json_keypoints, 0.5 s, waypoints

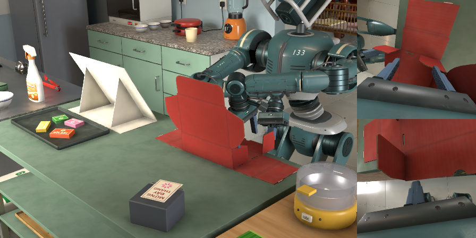R 283 70 5, 48 27 -84, 15 -96 -22, 0. L 468 107 101, -25 -1 -97, 97 2 -25, 85. Base. Camera 1680 1146 777, -62 -70 -36, -74 67 -3
{"right": {"points": [225.3, 37.1, 104.9, 281.0, 79.3, 6.8, 284.1, 60.0, 2.3]}, "left": {"points": [498.3, 108.2, 217.1, 518.3, 108.4, 87.8, 417.2, 105.9, 114.3]}, "base": [0.0, 0.0, 0.000]}

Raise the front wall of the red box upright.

{"right": {"points": [246.8, 36.4, 122.3, 301.5, 78.5, 23.6, 304.7, 59.3, 19.2]}, "left": {"points": [502.7, 108.8, 199.3, 518.1, 108.9, 68.9, 416.1, 106.9, 100.6]}}
